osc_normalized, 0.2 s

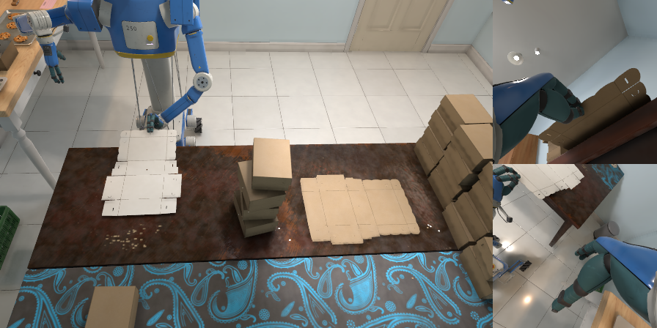R 302 -340 218, -37 0 -93, 93 0 -37, 96, tips 15 -12 123, 21 106 124, 4 106 125. L 510 40 28, 99 -1 10, 10 -6 -99, 0, tips 16 -40 124, 21 -50 125, 5 -51 125. Base. Camera 1632 358 1179, -62 8 -78, 7 100 5

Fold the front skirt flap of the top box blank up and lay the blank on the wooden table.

[0.000, 0.000, 0.000, 0.000, 0.000, 0.000, -1.00, 0.000, 0.000, 0.000, 0.000, 0.000, 0.000, 0.000, 0.000, 0.000, 0.046, -0.004, -0.099, 0.001, -0.058, -0.003, 1.00, 0.000, 0.000, 0.000, 0.000, 0.000, 0.000, 0.000, 0.000, 0.000, 0.000, 0.000, 0.000]
